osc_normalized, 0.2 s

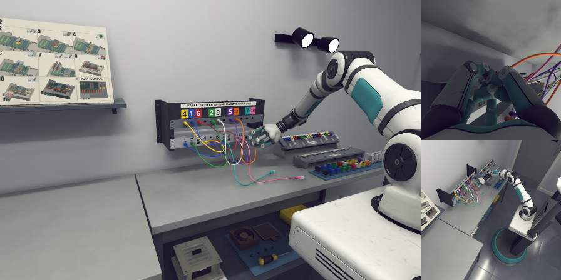R 774 -128 985, 45 65 -61, -18 73 65, 11, tips 0 -2 137, -15 4 114, 8 14 140, -12 19 145, 21 7 89. Base. Camera -106 509 1308, 88 -40 -27, -41 -91 2

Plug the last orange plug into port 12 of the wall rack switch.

[-0.004, 0.002, -0.014, 0.000, 0.000, 0.000, 0.87, 0.000, 0.000, 0.000, 0.000, 0.000, 0.000, 0.000, 0.000, 0.000, -0.007, -0.005, -0.002, 0.000, 0.000, 0.000, 0.000, 0.000, 0.000]
